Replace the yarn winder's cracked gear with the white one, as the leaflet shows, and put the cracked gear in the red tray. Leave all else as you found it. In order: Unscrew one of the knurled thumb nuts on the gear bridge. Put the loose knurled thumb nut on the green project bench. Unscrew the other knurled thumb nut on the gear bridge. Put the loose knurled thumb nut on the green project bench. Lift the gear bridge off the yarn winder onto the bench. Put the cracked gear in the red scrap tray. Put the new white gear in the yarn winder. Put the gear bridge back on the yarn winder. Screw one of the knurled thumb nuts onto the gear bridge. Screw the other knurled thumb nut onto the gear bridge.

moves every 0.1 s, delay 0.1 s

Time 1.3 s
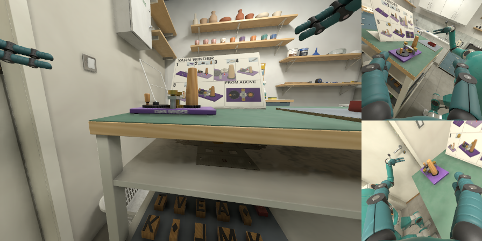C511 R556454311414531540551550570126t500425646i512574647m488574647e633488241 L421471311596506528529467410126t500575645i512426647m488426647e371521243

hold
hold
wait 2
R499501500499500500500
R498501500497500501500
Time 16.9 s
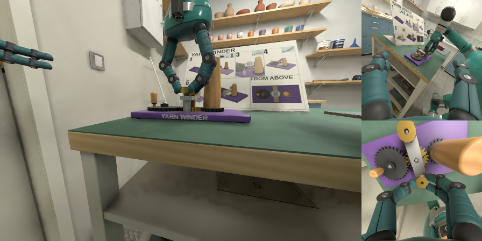C511 R499493313500600500594500465019t500480645i512517646m488516646e572448303 L421472311596506528529467410126t500575645i512426647m488426647e371521243

R500500500500488500500
R500500500500498500500
hold
R500500500500504500500
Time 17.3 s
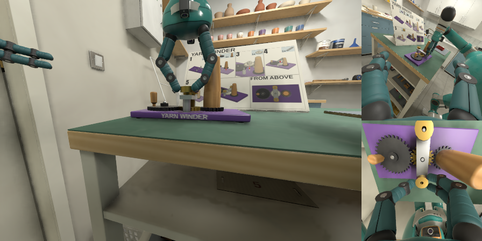C511 R499493313500600500599500485022t500478645i512518646m488518646e572448303 L421471311596506528529467410126t500575645i512426647m488426647e371521243

R500500500500524500500
R500500500500544500500
R500500500501554500500
R501500500501556500500e502488496
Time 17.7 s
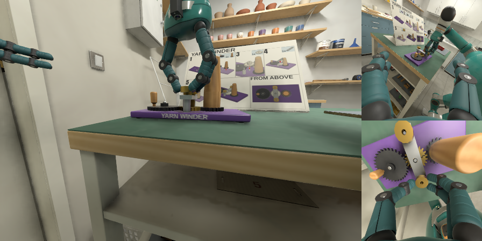C511 R499493313500600500577500436022t500478645i512518646m488518646e572446303 L421471311596506528529467410126t500575645i512426647m488426647e371521243

R500500500501556500500
R500500500500557500500
R500500500500556501500
R501500501501557501500t500499500i500497501m500498501e502488495
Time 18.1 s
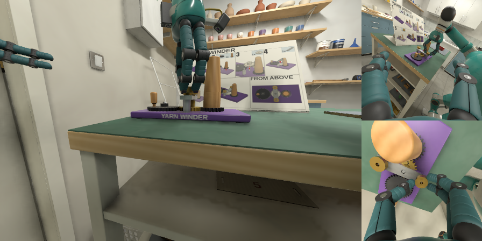C511 R499493313500600500514500401023t500478645i512518646m488518646e572443301 L421471311596506528529467410126t500575645i512426647m488426647e371521243

R500500500501557500500t500502499i500499500m500500501
R500499500500548500500t500505498i500497499m500497499
R500500500500509500500t500509498i500495498m500494498
R500500500500468500500t500509498i500494498m500494498
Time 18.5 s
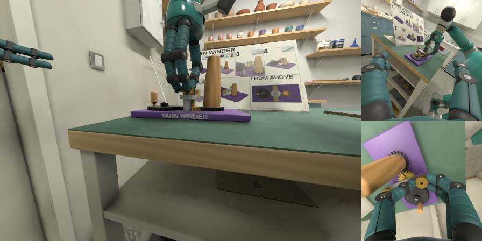C511 R499493314500600500446500416020t500480644i512517646m488517646e572438300 L421471311596506528529467410126t500575645i512426647m488426647e371521243

R500500500499448500500t500509498i500493498m500494498
R500500500499444500500t500509497m500494498e499510504
R500500499499443500500t500509497i500493498m500493498
R500500499500444500500
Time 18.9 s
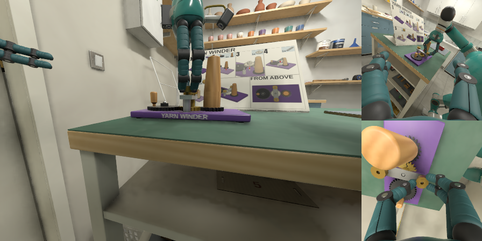C511 R499493314500600500528500404018t500481645i512516646m488516646e572443301 L421471311596506528529467410126t500575645i512426647m488426647e371521243

R500500499500444500500
R500500499500443499500t500507498i500495499m500495499
R500500500499444499500t500502499i500498499m500498499e499506502
R500500500499451500500t500499500i500501500m500501500
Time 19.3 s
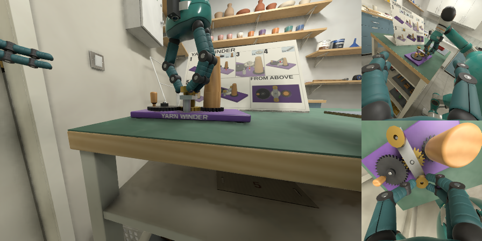C511 R499493313500600500585500447018t500481645i512516646m488516646e572447303 L421471311596506528529467410126t500575645i512426647m488426647e371521243

R500500500500490500500t500498500i500502500m500502500
R500500500501532500500m500502500
R500500500501552500500t500499500
R500500500500556500500
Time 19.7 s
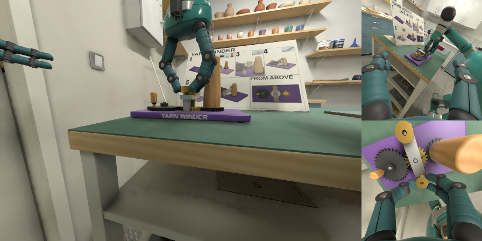C511 R499493313500600500583500444023t500478645i512518646m488518646e572447303 L421471311596506528529467410126t500575645i512426647m488426647e371521243

R500500500500557500500
R501500500501557500500i500502500m500502500
R500500500501556500500t500501500e503487495
R500500500501556501500t500503500i500496500m500496500
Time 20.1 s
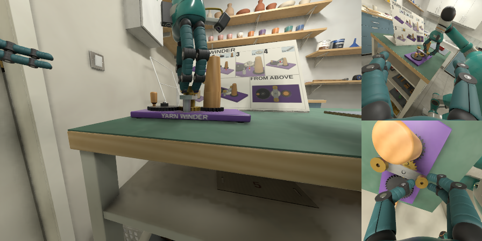C511 R499493313500600500503500400024t500478645i512519646m488520646e572442301 L421471311596506528529467410126t500575645i512426647m488426647e371521243

R500500500501556501500t500500501i500499500m500499500
R500500500500548500500t500503499i500498499m500498499
R500499500500510500500t500506498i500496499m500496499
R500500500499469500500t500510496i500494498m500494498
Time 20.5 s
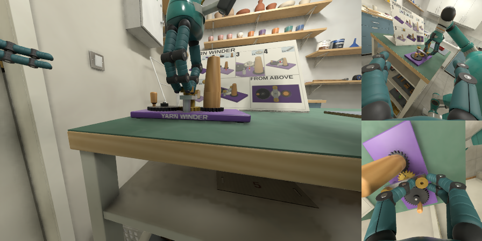C511 R499493314500600500446500416021t500479645i512517646m488518646e572438300 L421471311596506528529467410126t500575645i512426647m488426647e371521243

R500500500499448500500t500509497
R500500500500444500500t500510497i500493498m500493498e499508503
R500500499500443500500
R500500499499443500500
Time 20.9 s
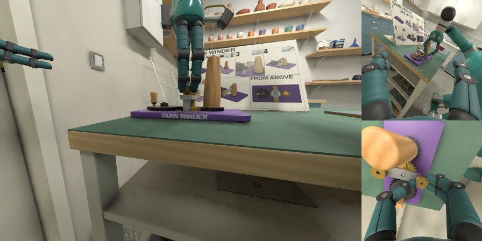C511 R499493314500600500517500401018t500481645i512516646m488516646e572442301 L421471311596506528529467410126t500575645i512426647m488426647e371521243

R500500500499444499500i500494498
R500500500500444500500t500507498i500496499m500496499
R500500500500443500500t500502499i500498499m500498499
R500500500500451500500t500499500i500501500m500501500
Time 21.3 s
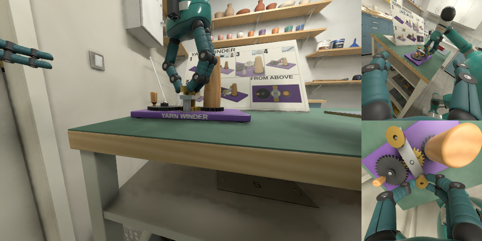C511 R499493314500600500585500447018t500480645i512516646m488516646e572447303 L421471311596506528529467410126t500575645i512426647m488426647e371521243

R500500500500490500500t500498500i500502500m500502500e499499500
R500500500500532500500t500498500
R500500500500552500500
R500500500500556500500
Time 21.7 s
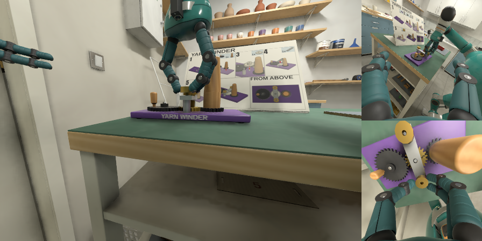C511 R499493313500600500583500444023t500478645i512518646m488518646e572447303 L421471311596506528529467410126t500575645i512426647m488426647e371521243

R500500500501556500500t500501500i500502500m500502500e501488496
R500500500501556500500i500503500
R500500500501557500500m500502500
R500500500500556500500t500503501i500497501m500497501
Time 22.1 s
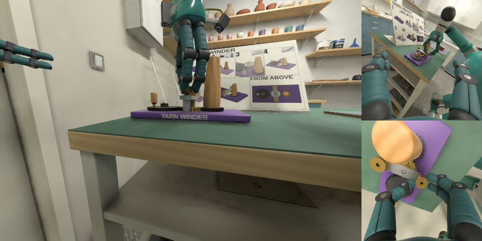C511 R499493313500600500513500401024t500478645i512520646m488520646e572443301 L421471311596506528529467410126t500575645i512426647m488426647e371521243

R500500500500555500500t500499500
R501500500501549500500t500499500i500496500m500496500e501488495
R500500500501511500500t500503499i500499499m500499499
R500499500500468500500t500508498i500497498m500497498
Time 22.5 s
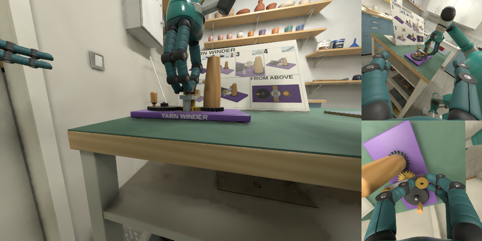C511 R499493313500600500450501414022t500478645i512517647m488517647e572438300 L421471311596506528529467410126t500575645i512426647m488426647e371521243

R500500500499447500500t500512496i500494497m500494497
R500500500499444500500i500494498m500493498
R500500499499444500500t500510497i500494498m500493498
R500500499499443500500e499508503
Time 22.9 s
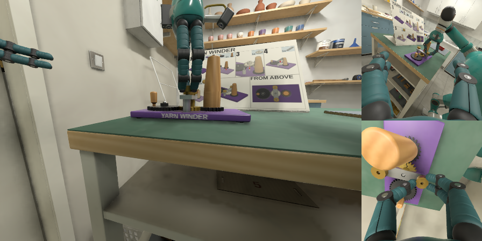C511 R499493314500600500518500402018t500481645i512516646m488516646e572442301 L421471311596506528529467410126t500575645i512426647m488426647e371521243

R500500499500444500500
R500500499500444500500t500508498i500496499m500495499
R500500499499443499500t500503499i500499499m500498499
R500500500499447499500t500499500i500501500m500501500
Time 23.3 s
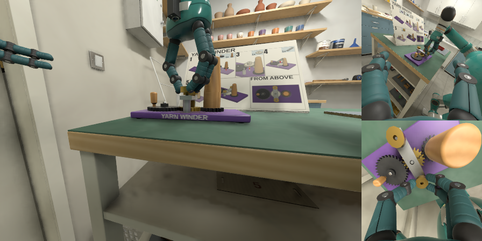C511 R499493313500600500585500447018t500480645i512516646m488516646e572446302 L421471311596506528529467410126t500575645i512426647m488426647e371521243

R500500500500467500500t500498500i500502500m500502500
R500500500500487500500i500502500m500502500
hold
hold
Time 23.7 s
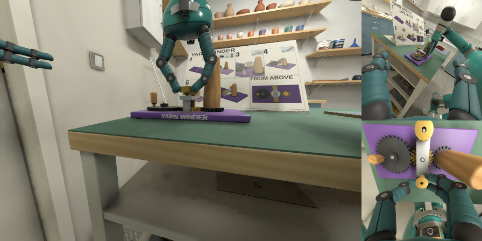C511 R499493314500600500599500485023t500478646i512518646m488518646e571449303 L421471311596506528529467410126t500575645i512426647m488426647e371521243

hold
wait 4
R500500500500524500500
R500500500501547500500
R500500500501555500500i500501500m500502500e503488496
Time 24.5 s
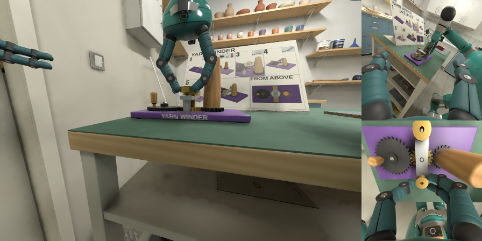C511 R499493313500600500596500471023t500478645i512519646m488518646e571449303 L421471311596506528529467410126t500575645i512426647m488426647e371521243

R500500500501556501500
R500500500501556501500
R501500500500556500500i500501501m500501500
R500500500500556500500
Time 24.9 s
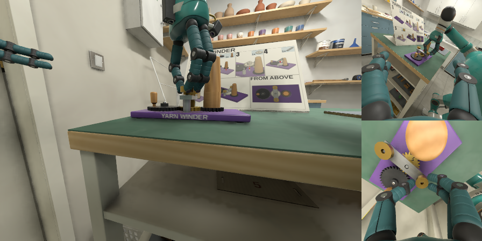C511 R499493314500600500543500410024t500478645i512519646m488520646e572444302 L421471311596506528529467410126t500575645i512426647m488426647e371521243

R500500500500556500500t500504500i500498501m500497501e500486495
R500500500501557500500t500505500i500495500m500496500
R501499500501549500500t500501500m500495500
R501500499500510500500t500502499i500499499m500499499
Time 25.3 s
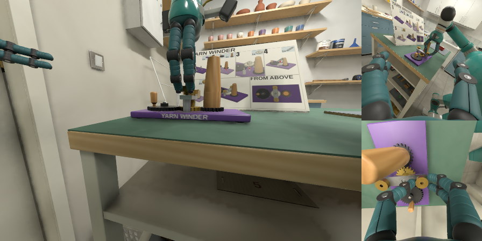C511 R499493314500600500462500407021t500480646i512518647m488519647e572439300 L421471311596506528529467410126t500575645i512426647m488426647e371521243

R500500499499468500500t500507498i500497499m500497499
R500500500499447500500t500511496i500495498m500494498
R499500500499444500500i500494498m500495498
R499500499500443500500t500510496i500494498m500494498
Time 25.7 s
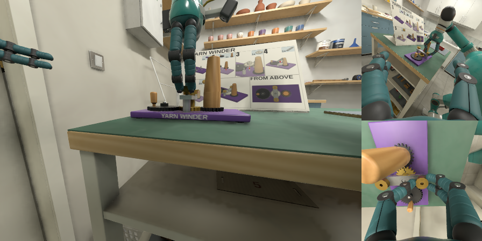C511 R500493314500600500485500401019t500481646i512516646m488517646e572441301 L421471311596506528529467410126t500575645i512426647m488426647e371521243

R499500499500443500500
R499500499499443500500e498508503
R499500499499443500500t500507497i500496498m500496498
R500500499500443500500t500502499i500499499m500499499
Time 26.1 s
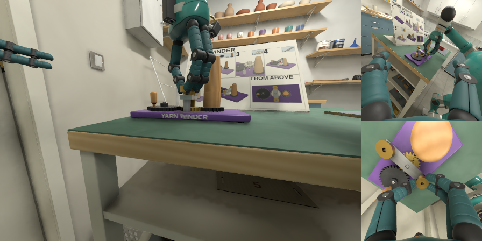C511 R499493314500600500572500431018t500481645i512516646m488517646e572446302 L421471311596506528529467410126t500575645i512426647m488426647e371521243

R500500499500451500500t500499500i500501500m500501500
R500500499500490500500t500498500i500502500m500502500
R500500499500533500500t500498500i500503500m500503500
R500499500500552500500i500502500
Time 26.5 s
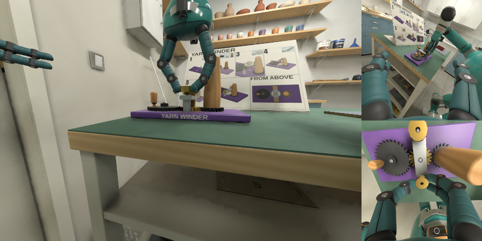C511 R499493313500600500595500469021t500479645i512517646m488518646e572449303 L421471311596506528529467410126t500575645i512426647m488426647e371521243

R500499500500556500500t500499500e501487496
R501500500501557500500
R500500500501556500500i500501500
R500500500500556500500
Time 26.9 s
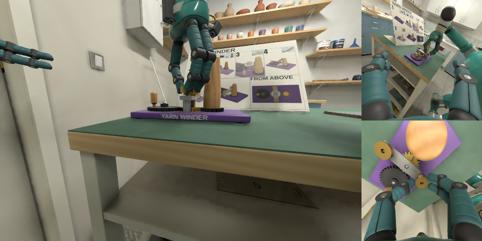C511 R499493313500600500544500410025t500478645i512519646m488520646e572444302 L421472311596506528529467410126t500575645i512426647m488426647e371521243

R500500501500556500500t500504500i500498501m500498501
R500500500501556500500t500505500i500497501m500497501
R500500500501549500500t500505500i500496501m500496501e501488495
R500500500500510500500t500501500i500499500m500499500
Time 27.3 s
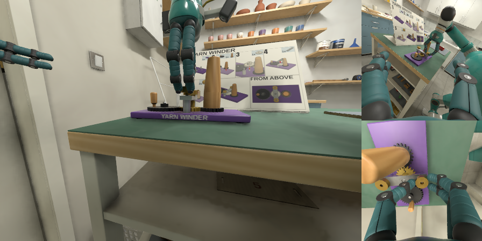C511 R499493313500600500463500407022t500479646i512519647m488519647e572440300 L421472311596506528529467410126t500575645i512426647m488426647e371521243

R500500499499468500500t500505498i500498499m500498499
R500500499499447500500t500508497i500494498m500495498
R500500500500444500500t500511495i500493497m500494497
R499500499500443500500
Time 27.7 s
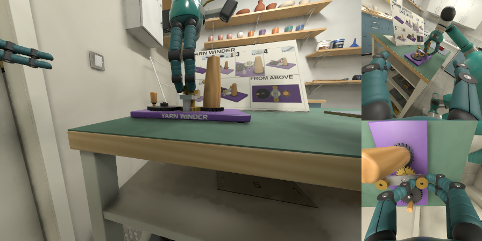C511 R499493314500600500486500401019t500480646i512517646m488517646e572441301 L421471311596506528529467410126t500575645i512426647m488426647e371521243

R499500499499443500500t500511496i500493497m500493497
R500499499499444500500i500493498m500493498e498508503
R500499499500443500500t500508498i500495499m500495499
R500500499500444500500t500503499i500498499m500498499
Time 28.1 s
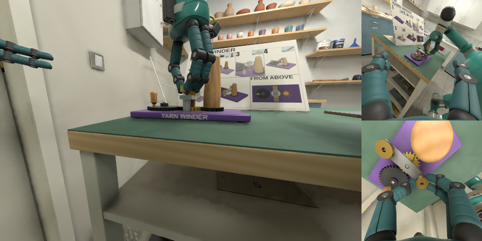C511 R499493314500600500564500424018t500481645i512516646m488516646e572446302 L421471311596506528529467410126t500575645i512426647m488426647e371521243

R500500499499451500500t500499500i500501500m500501500
R500500499500490500500t500498500i500502500m500502500
R500500500501531500500i500502500m500502500e499492498
R500499500501552500500
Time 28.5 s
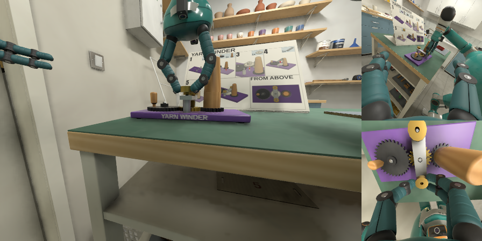C511 R499493313500600500595500469021t500479645i512517646m488517646e572449303 L421472311596506528529467410126t500575645i512426647m488426647e371521243

R500499500500556500500
R500500500500557500500t500500499
R500500500500557500500e501488496
R500500500501557500500
